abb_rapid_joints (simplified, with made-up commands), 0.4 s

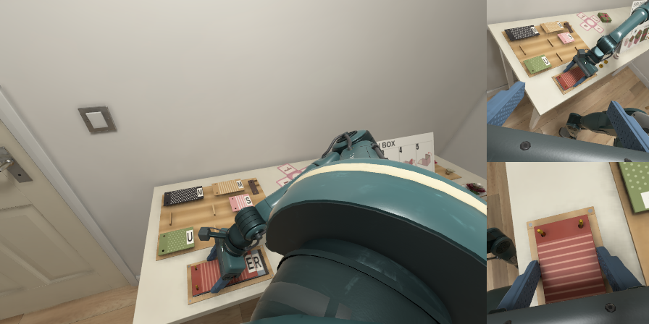R joints 37 78 -83 132 -138 36 13, 301 -217 18, 30 40 -87, 80 -60 0, 75. L joints 48 35 -25 130 -85 87 0, 345 49 337, 4 -79 -61, -98 -15 14, 110. Torso joints 449. Base. Camera 83 -70 570, 50 -65 -57, -79 -61 0
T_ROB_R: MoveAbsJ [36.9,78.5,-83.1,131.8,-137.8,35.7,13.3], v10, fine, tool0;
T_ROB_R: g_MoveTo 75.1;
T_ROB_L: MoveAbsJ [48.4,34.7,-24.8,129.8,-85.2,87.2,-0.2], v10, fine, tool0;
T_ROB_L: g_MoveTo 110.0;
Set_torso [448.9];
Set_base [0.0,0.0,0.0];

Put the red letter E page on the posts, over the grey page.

T_ROB_R: MoveAbsJ [37.2,78.3,-83.0,131.9,-137.1,36.5,13.0], v10, fine, tool0;
T_ROB_R: g_MoveTo 88.1;
Set_base [-0.1,0.1,0.0];
